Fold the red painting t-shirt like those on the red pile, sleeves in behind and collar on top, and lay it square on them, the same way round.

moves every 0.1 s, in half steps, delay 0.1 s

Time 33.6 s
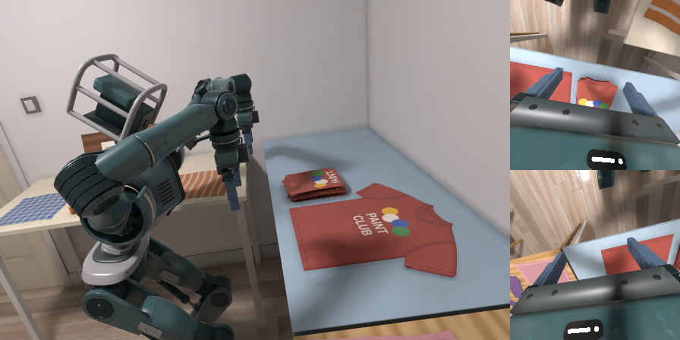C523 R475591431500600499499501600110e422550379 L481595533500600501500499600110e443553597

hold
B504499500
B514497500
B527495500
B540493500
B550491500
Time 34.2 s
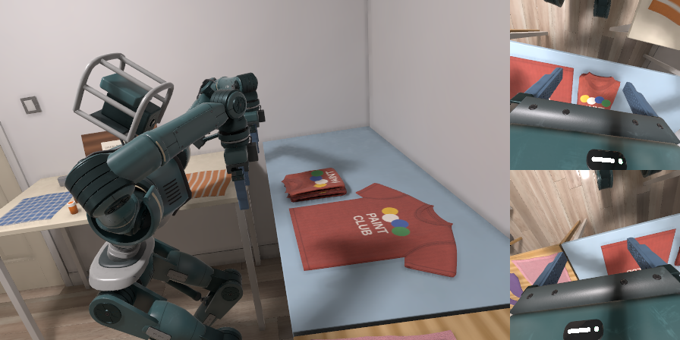C523 R483590430500600499499501600110e428549377 L488595532500600500500500600110e449553596

B557489500
B560488500
B560488500
B555490500
B548491500
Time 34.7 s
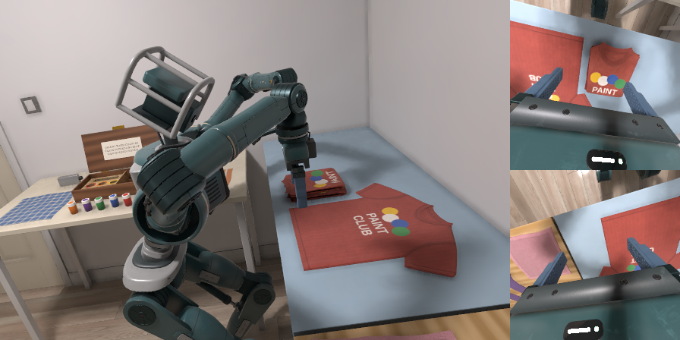C523 R515591423500600499499501600110e459550372 L520595525500600501500499600110e480553590

B538493500
B527495500
B513497500
hold
hold
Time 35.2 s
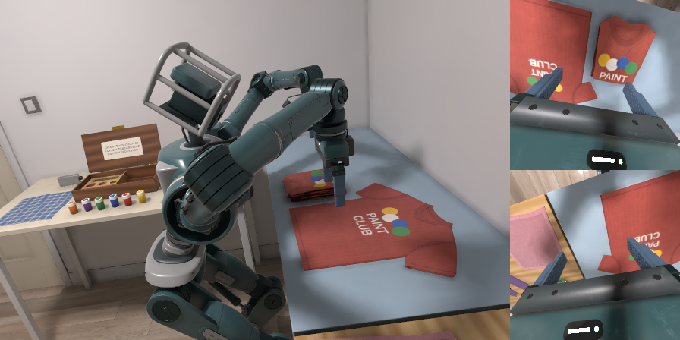C523 R531591421500600499499501600110e477550368 L536595523500600501500499600110e498553586

hold
hold
hold
R500500500500500500460 L500500500500500500460
R499502503500502500460 L502500499500500500460
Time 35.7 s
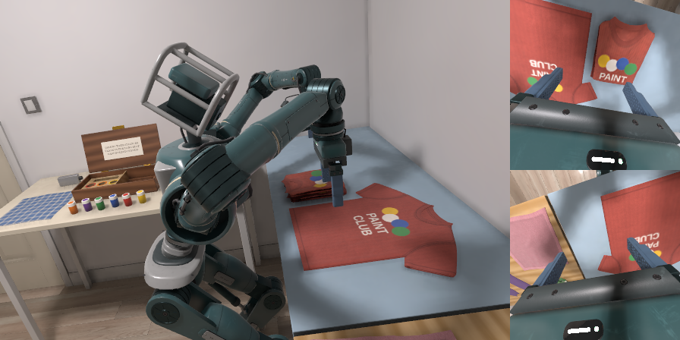C523 R530591421500600499499501600110e477550368 L535595523500600501500499600110e498553586

R500502504500504500460e506506499 L504502498500500500460
R499504507500508500460e510510497 L508504498499500498460
R498508510500512500460e508506498 L513504495499500498460
R496512515500516500461e506500504 L519506493501500497460
R494514519500520500500 L523508493
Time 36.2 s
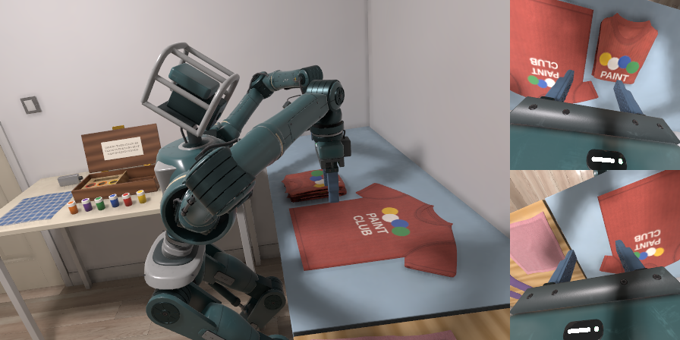C523 R529592423500600499507501600067e478551368 L537596522501600500500500600069e499553586

R494516523500526500500 L525510492501500497500
R494516528500530500500 L529512490500500496500
R494520528500532500500 L535514489500500496500
R493522530500536500500e517500507 L538514487499500494500
R493522530500536500500 L540516486499500494500
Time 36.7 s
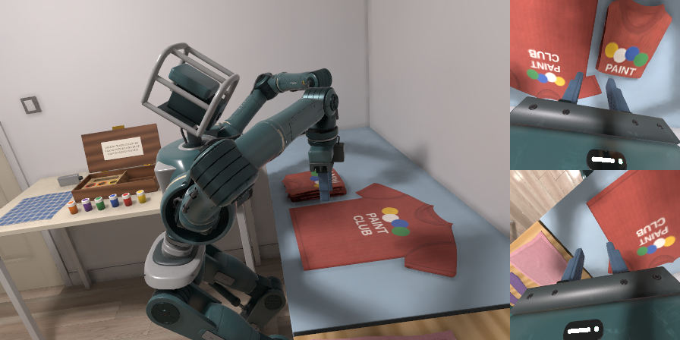C523 R528597430500600499533501594042e480549371 L546599519504600501500499600042e503554582

R493522530500536500500 L543518487499500494500
R492522533502534499500 L545518486499500494500
R494520532503536501500 L544518485499500494500
R493520530501536502500 L544518485501500493500e517502476
R492522529500536500500e518498513 L542520486501500493500e515502477
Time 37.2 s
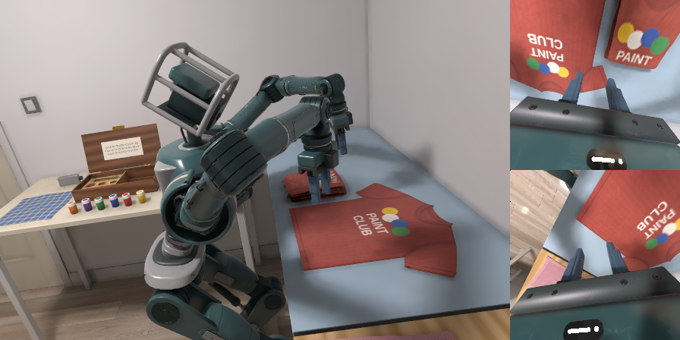C523 R526603438500600500563501578042e484547374 L558604515509600500499500600042e508556577

R492522529500534500500e518500513 L540518486499500494500
R495520530500534500500 L540518486499500494500
R493520530500536500500 L540518486499500494500
R493520530502536499500 L538518487499500494500
R494520528502536499500 L537518488501500493500
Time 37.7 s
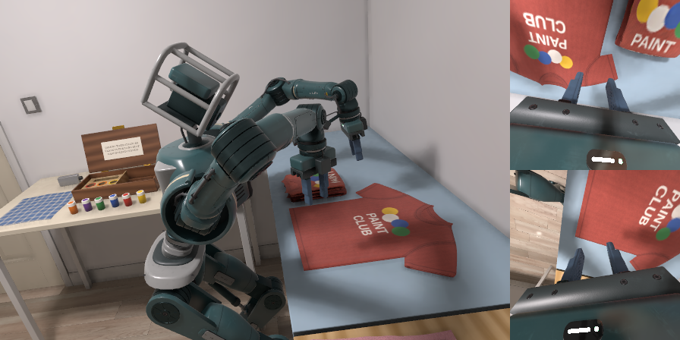C523 R523609447500600500587500549042e488543381 L570610511516599500499500600042e514559569

R495520530500536500500 L535520489501502493500
R493522530500534500500 L535520489499500494500
R492522529500534500500e505480531 L534518487499500494500
R494520528500536500500 L532518488501500493500
R494518528502536499500 L530518489499500494500
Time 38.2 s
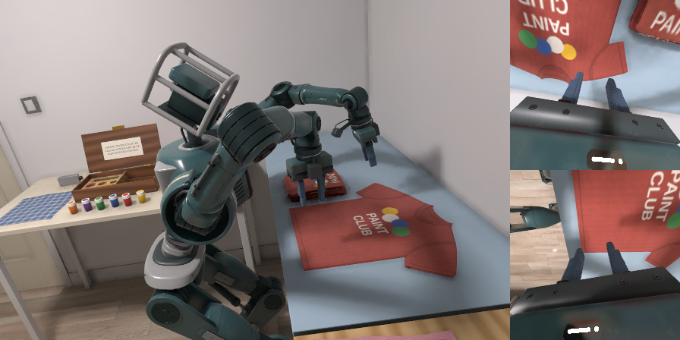C523 R521615455500600499598501521042e490540387 L578615508521598500500500600042e517562565

R494520528502536499500 L530518489499500494500
R494520528500534500500 L530518489499500494500
R494520528500534500500e514492531 L529520490499500494500
R494520528500536500500e518498527 L528520493500500496500
R494520528500536500500e516498528 L527520491502500495500
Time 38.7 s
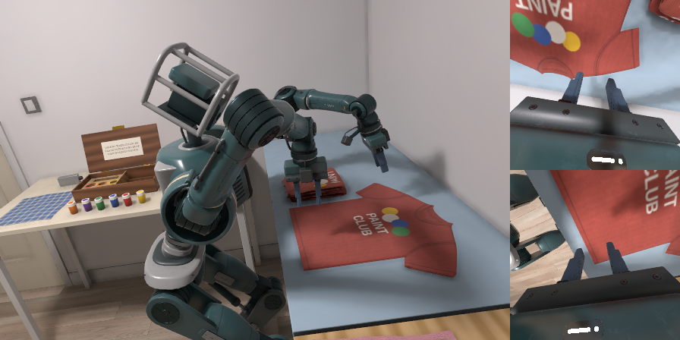C523 R519620462500600500599500488042e493536396 L587620506526597500500500600042e520565561

R494520528500536500500e508492534 L527520491502498495500
R494518528502536499500e504488538 L527518491499498494500
R494518528502536499500 L527520491
R493520526500534500500 L524520490500500496500
R493520526500534500500 L524520490502500495500
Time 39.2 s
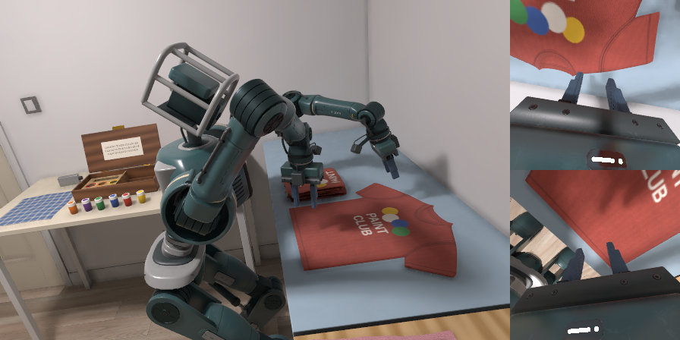C523 R517626470500600500589500455042e496534406 L594625503530595500499500600042e523569555

R494520528500536500500 L523518493499500494500
R496520527500536500500 L523520493499500494500
R496518527500536500500 L523520493500498496500
R493518526502536499500 L522520491500498496500
R493518526502534499500 L521520492500500496500
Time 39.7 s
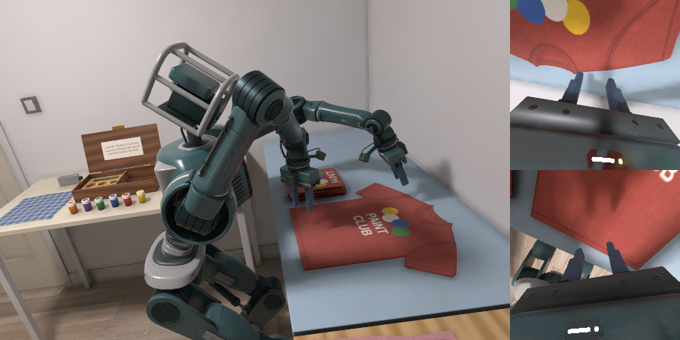C523 R515632478500600500566500425042e496531420 L601631500535594501498500600042e525574549

R493520526500534500500 L521520494500500496500
R495520525500536500500 L519518493499500494500
R495518525502536499500 L517520494499500494500
R493518526502534499500 L517518494500500496500
R495518525500534500500 L515516495501498497500
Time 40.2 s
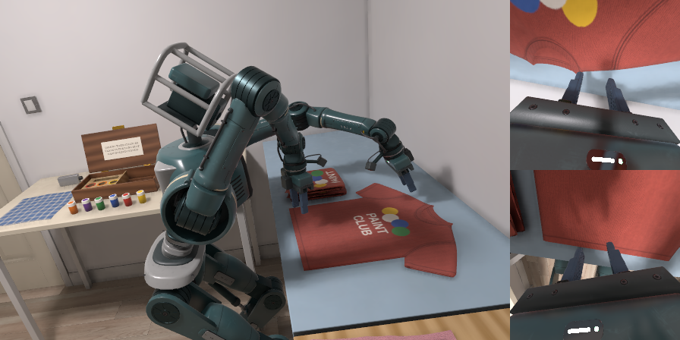C523 R514637484500600500541500409042e495530430 L606636499539592501498500600042e526578547

R495518525500534500500e488498547 L512516494500500496500
R496516522500530500500 L512514496500500496500
R496514518500526500500e500504527 L508512498
R496512515500522500500e509508513 L507510496501500497500
R497510513502518499500e510510506 L505508497
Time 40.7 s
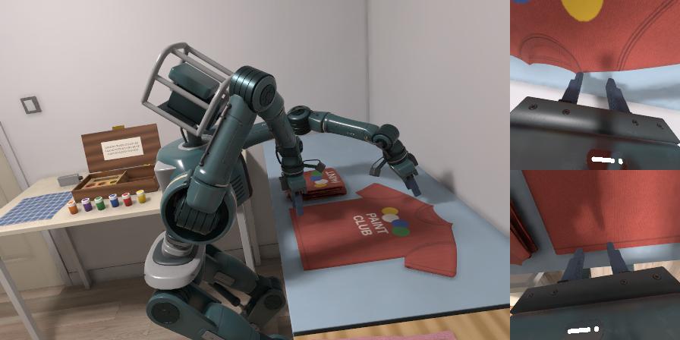C523 R512641490500600500514500401042e493531441 L609640498541591501497500600042e527581543

R496508511502514499500e509508504 L504506498
R496504506500510500500e508506503 L502504499
R499502503500506500500e506506499 L502502499
R501502502 L501502502499498498500
L500500500
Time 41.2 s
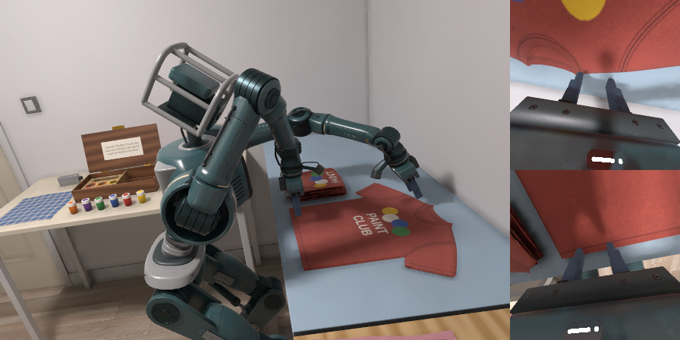C523 R511643492500600500503500400042e496533442 L609642497542591501497500600042e527582543

L501498502500500500500
hold
hold
R498504501 L502504499
R498508501 L502510499
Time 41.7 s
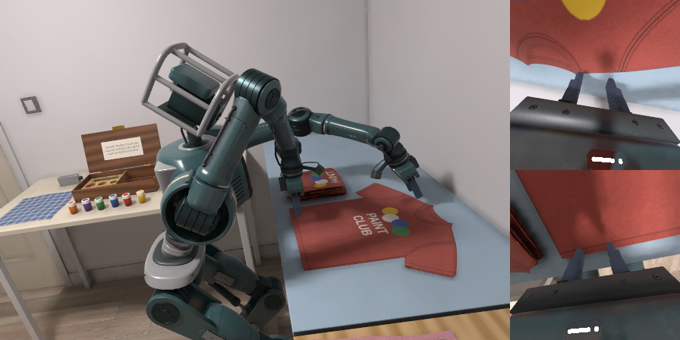C523 R511643493500600500503500400042e496533442 L610642498542591501497500600042e527582543

R500514500 L504516498
R498518501 L504518498
R498520501 L505520497
R499518503e514512506 L505520497
R499514503e518512500 L504516498
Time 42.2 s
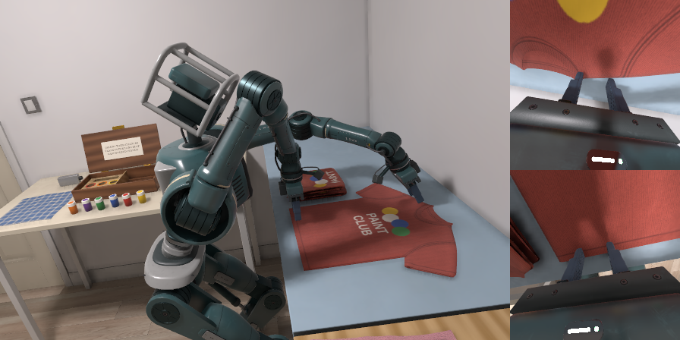C523 R511647493500600500503500400042e497534444 L611646497542591501497500600042e528585541

R500510500e513510498 L503512501
R500506500e506506499
L502500499500500500497
L502498499500500500509
L500500500500500500490
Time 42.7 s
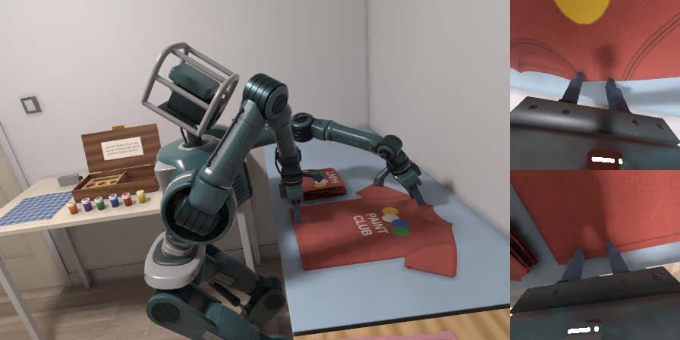C523 R511649493500600500503500400042e500536444 L611648497542591501497500600041e528586540

hold
L500500500500500500504
hold
hold
hold
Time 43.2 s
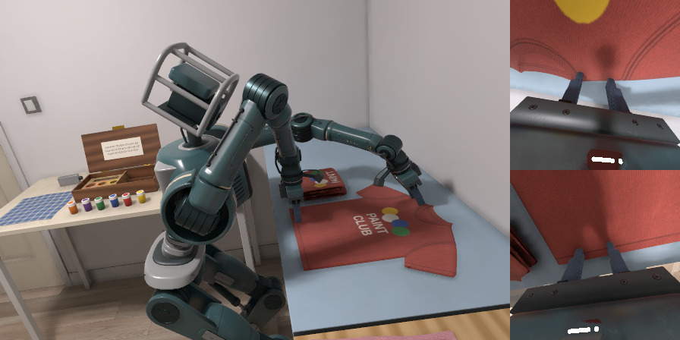C523 R511649493500600500503500400042e500536444 L611648497542591501497500600042e528586540

R500502500 L500502500
R500504500 L500504500
R500504500 L500504500
R500504500 L500504500
L500506500
hold
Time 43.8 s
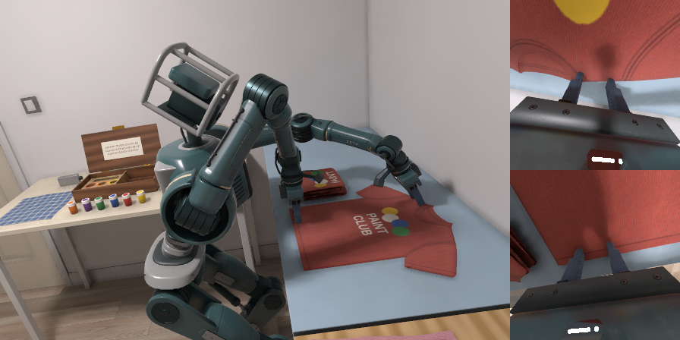C523 R511650493500600500503500400042e500537445 L611648497542591501497500600042e528587540

hold
R500502500
hold
R500502500
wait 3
R502500499500500500493 L500504500500500500492
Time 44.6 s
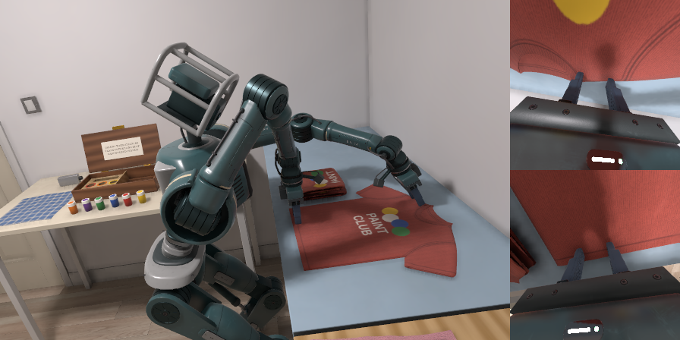C523 R511650493500600500503500400042e500537445 L611648497542591501497500600042e528587540

hold
hold
hold
R500500500500500500495 L500504500500500500496
hold
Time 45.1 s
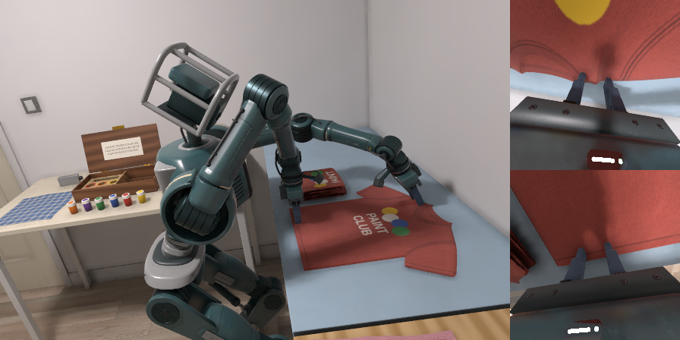C523 R511650493500600500503500400030e500537445 L611648497543590501497500600030e528587540

hold
hold
R500500500500500500494 L501506502500500500493
hold
hold
hold
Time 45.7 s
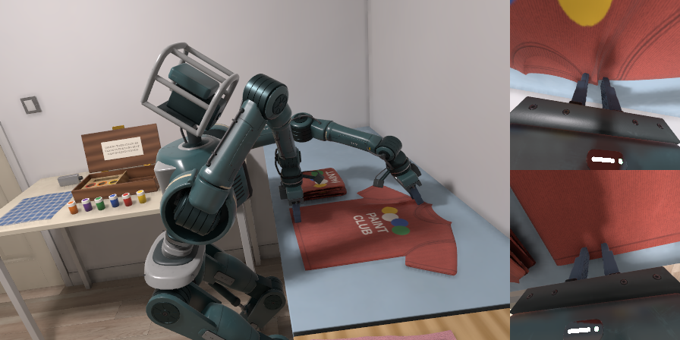C523 R511650493500600500503500400024e500537445 L611648497543590501497500600023e528587540

R501502502500500500495 L498504501501500502495
hold
hold
hold
R500500500500500500494 L500506500498500501494
hold
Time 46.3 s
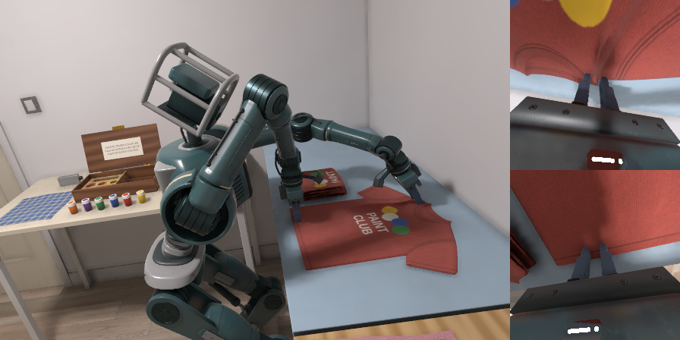C523 R511650493500600500503500400019e500537445 L611648497543590502497500600018e528586540

hold
hold
R502500499498500501496 L501504502501500502496
hold
R500500500
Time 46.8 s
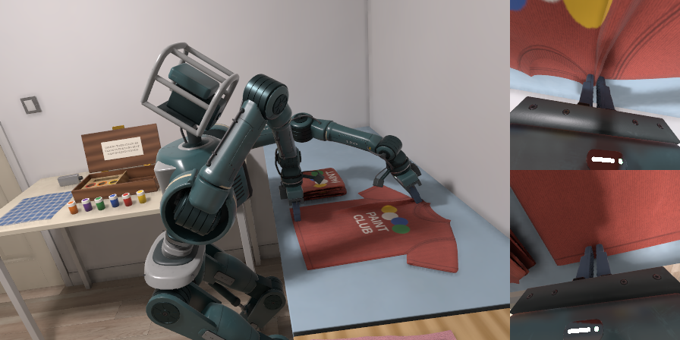C523 R511650493500600500503500400007e500537445 L611648497542591501497500600008e528587540

hold
R500500500500500500495 L500506500500500500495
hold
hold
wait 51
R500500500500500500540
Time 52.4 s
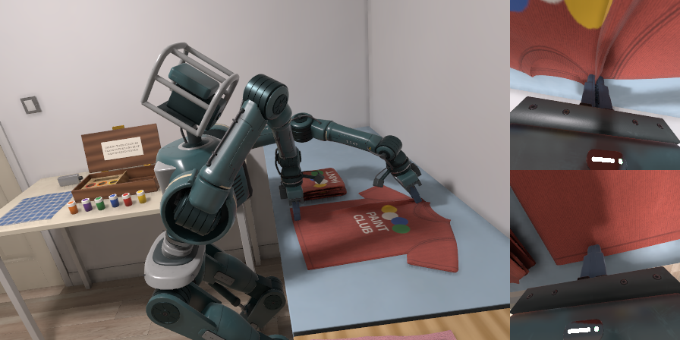C523 R511650493500600500503500400000e500537445 L611648497542591501497500600004e528587540

R500500500500500500540
R500500500500500500540
R500502500500500500532
hold
R502500499
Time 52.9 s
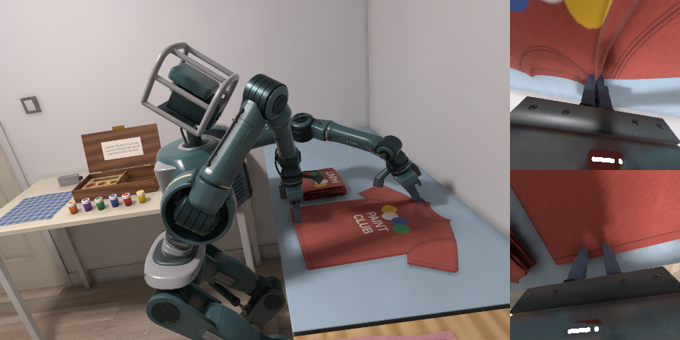C523 R511650493500600500503500400032e500537445 L611648497542591501497500600004e528587540

hold
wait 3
R500502500
R500504500
R500504500
R500504500
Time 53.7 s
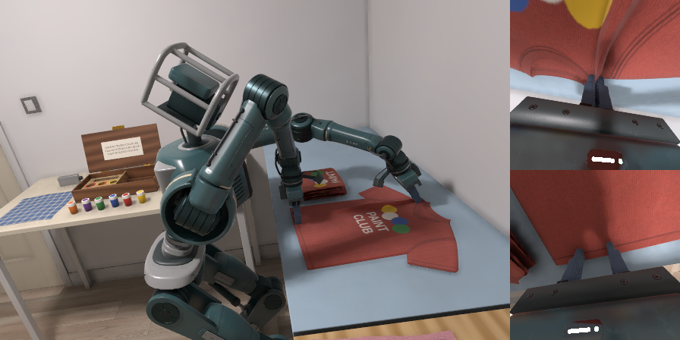C523 R511651493500600500503500400041e500537446 L611648497542591501497500600004e528587540

hold
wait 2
R500502500501500502495
hold
R502504499500500500500
hold
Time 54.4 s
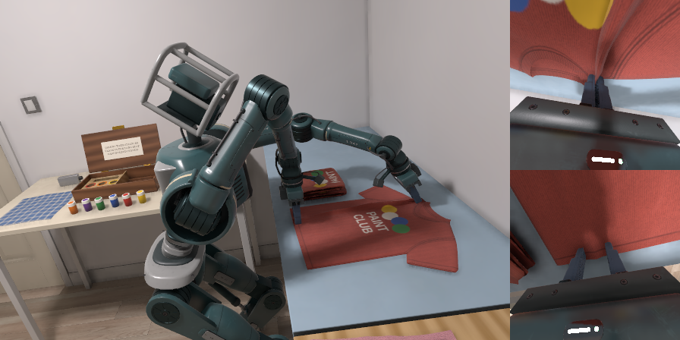C523 R511651493500600500503500400036e500537445 L611648497542591501497500600004e528587540

R500502500
R500502500500500500495
hold
hold
hold
R502504499500500500496
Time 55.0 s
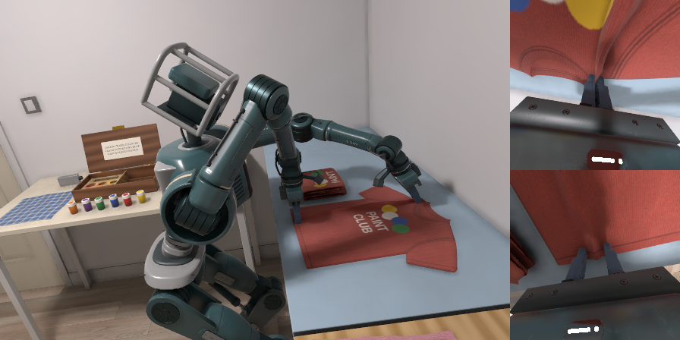C523 R511651493500600500503500400032e500537445 L611648497542591501497500600004e528587540

hold
hold
hold
R500502500500500500495
hold
R500504500
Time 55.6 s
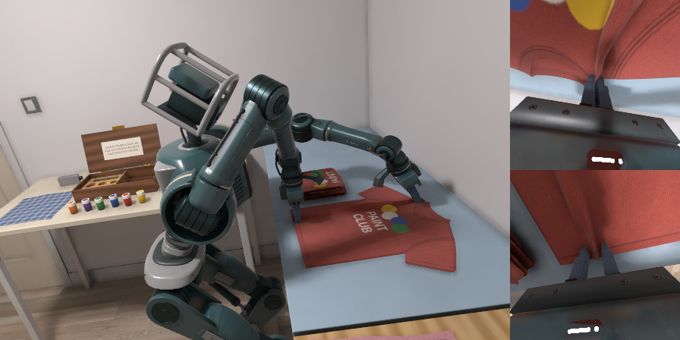C523 R511651493500600500503500400023e500537445 L611648497542591501497500600004e528587540

hold
hold
R500504500500500500496
hold
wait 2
R500504500500500500495
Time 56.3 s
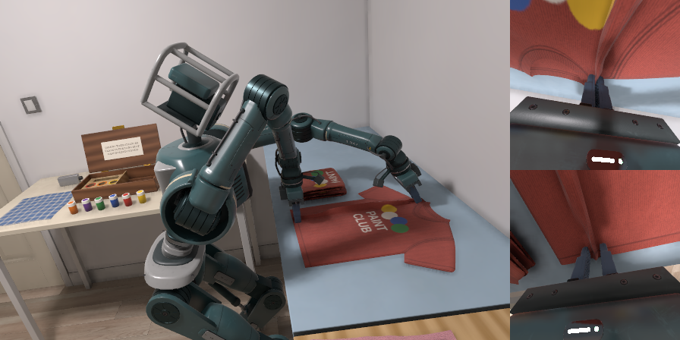C523 R511651493500600500503500400019e500537445 L611648497542591501497500600004e528587540

hold
hold
hold
R500504500500500500495
hold
hold
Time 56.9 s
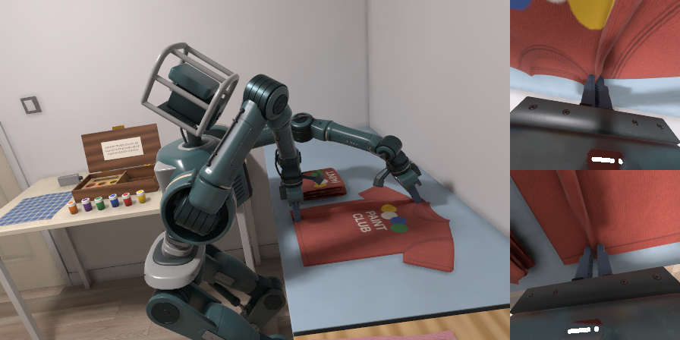C523 R511651493500600500503500400010e500537445 L611648497542591501497500600004e528587540

hold
R502504499500500500497
hold
hold
R500504500
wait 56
R500500500 L500502500e497492499
R500488500e502486504 L500490500e499480498
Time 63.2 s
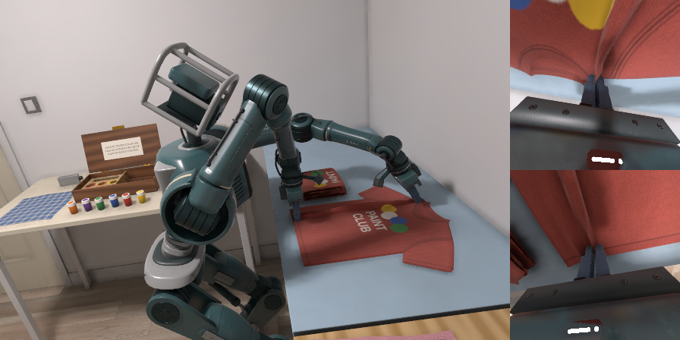C523 R511651493500600500503500400005e500537445 L611648497542591501497500600004e528587540

R500472500e501470502 L501472502e499468498
R500456500e499460498 L500454500e500458500
R500446500e498454492 L500446500e500452500
R500450500e498456496 L500450500e500454500
R500458500e500458500 L501456502e500458500
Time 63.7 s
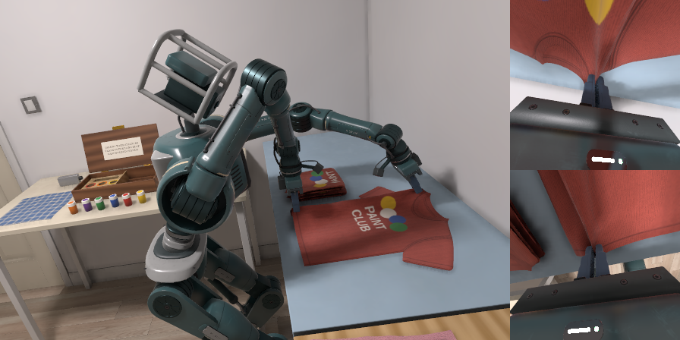C523 R511640493500600500503500400005e500528445 L611638497542591501497500600004e528577540

R500462500e502460504 L501462502e500460500
R500460500e501460502 L500460500e500458500
R500462500e502462504 L500462500e500460500
R500472500e505466509 L500472500e501466497
Re505484509
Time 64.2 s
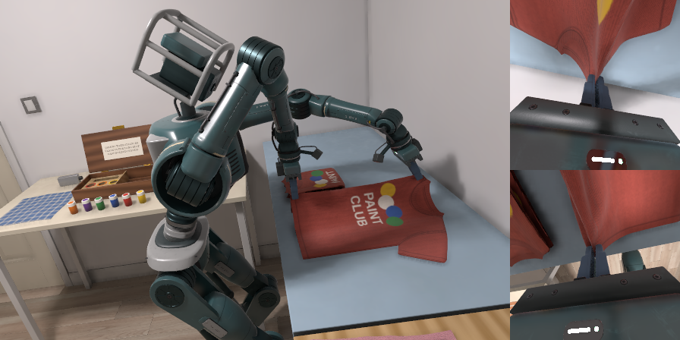C523 R511629493500600500503500400005e500517445 L611627497542591501497500600004e528566540

hold
hold
hold
hold
hold
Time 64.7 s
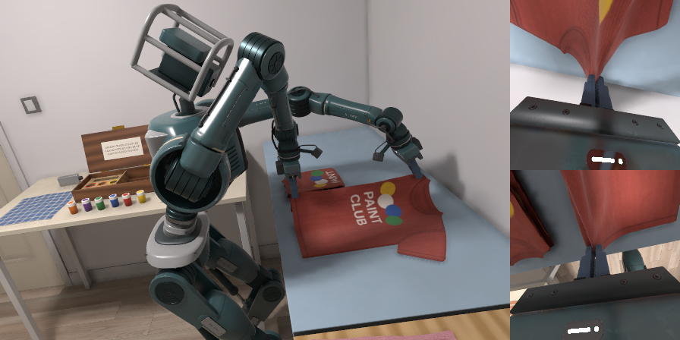C523 R511629493500600500503500400005e500515446 L611627497542591501497500600004e528564540

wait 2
R500498500 L500496500
R500494500 L500494500
R499490498 L500490500
R499486498 L500486500500498500500
R498482496498498501500 L500480500
R497476495 L500476500
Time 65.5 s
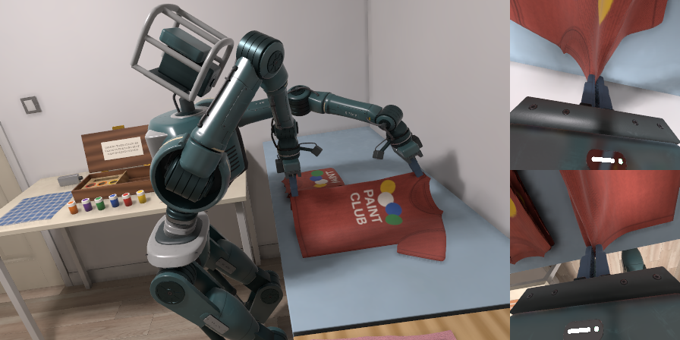C523 R511627493500600500503500400005e500514444 L611625497542591501497500600004e528562540

R499470494501498502500 L498472501500498500500
R499466489501496502500 L498468501500496500500
R498462487500496500500 L498462501500496500500
R496458484500494500500 L498458501502494499500
R496454479500494500500 L496454502500492500500
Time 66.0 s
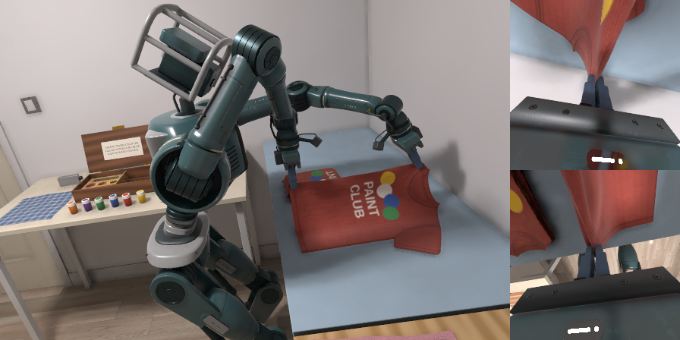C523 R511617490500600500507500400005e497509435 L611615497542591503494500600004e527557540

R496450475500492500500 L496450502500492500500
R495446473500490500500 L495446503500492500500
R495444469500490500500 L493444504500490500500
R494444462498488501500 L491442505500488500500
R494442456499486503500e484500428 L488442504500486500500
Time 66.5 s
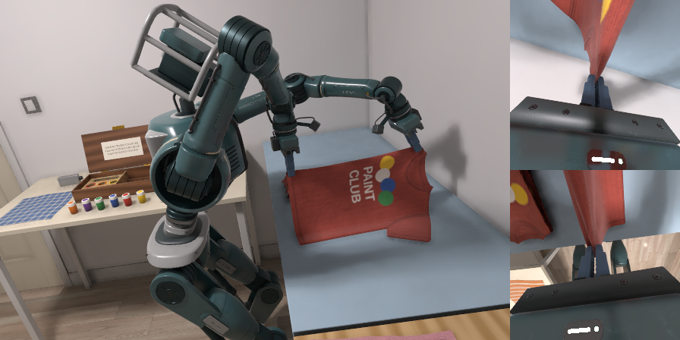C523 R510604483500600500514500401005e493506423 L609603498542591506486500599004e526551539

R495442451501484502500e489510416 L486442503501484502500
R494444445500482500500e484512416 L484444504501482502500
R494446440498482501500e483518417 L480444505500480500500
R494450440498480501500e489530416 L474448506500480500500
R495454437500478500500e486532420 L471454505499480503500
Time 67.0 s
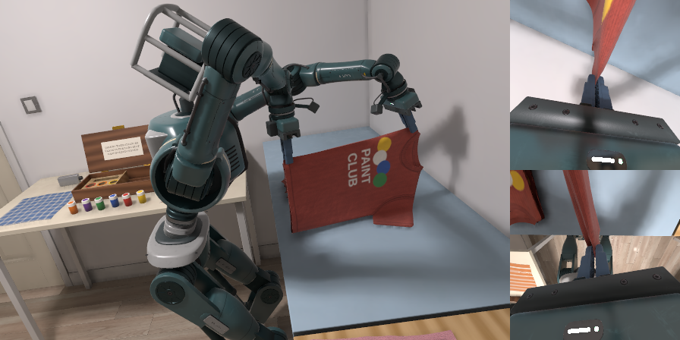C523 R509589469500600500529500404005e488508401 L605587499540591512471500596004e523543537

R494456436500478500500e476528429 L469458505499478503500
R493460438498478501500 L465460506501478502500
R493464437498478501500e482538437 L461464506501478502500
R496466435498476501500e487548435 L456468506498476501500
R497470432500476500500 L451468505498474501500
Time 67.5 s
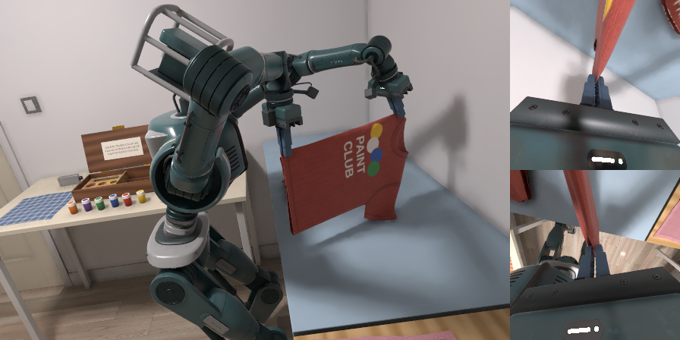C523 R508576452500600500548500412005e482517380 L596575501535591520452500588004e519535538

R495470433500474500500 L445470506497474504500
R493472434498474501500 L438472507497474504500
R494476436498474501500 L437476507499474503500
R496478439500474500500 L433480505499472503500
R495482442500474500500 L428484505499472503500e476468519
